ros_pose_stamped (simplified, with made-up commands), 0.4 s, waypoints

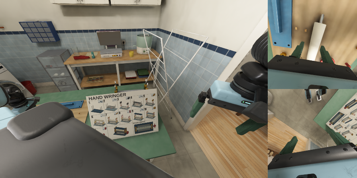R 346 -116 1193, 0 0 -100, 0 100 0, 110. L 112 795 905, 0 -4 -100, -82 -58 2, 56. Base. Head 27 40. Camera 105 39 1441, 68 35 -64, 45 -89 0
right_pose: {position: {x: 0.3465, y: -0.1159, z: 1.1928}, orientation: {x: -0.001, y: -1.000, z: -0.001, w: 0.000}}
right_gripper: {position: 0.1100}
left_pose: {position: {x: 0.1117, y: 0.7951, z: 0.9050}, orientation: {x: 0.888, y: -0.459, z: 0.009, w: 0.015}}
left_gripper: {position: 0.0560}
base: {forward: 0.0000, left: 0.0000, turn_left: 0.000}
head: {pan: 0.471, tilt: 0.697}

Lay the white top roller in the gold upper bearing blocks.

right_pose: {position: {x: 0.3458, y: -0.1156, z: 1.1932}, orientation: {x: -0.001, y: -1.000, z: 0.000, w: 0.000}}
left_pose: {position: {x: 0.0691, y: 0.8265, z: 0.8945}, orientation: {x: 0.889, y: -0.457, z: -0.006, w: 0.010}}
base: {forward: 0.0003, left: -0.0004, turn_left: 0.000}
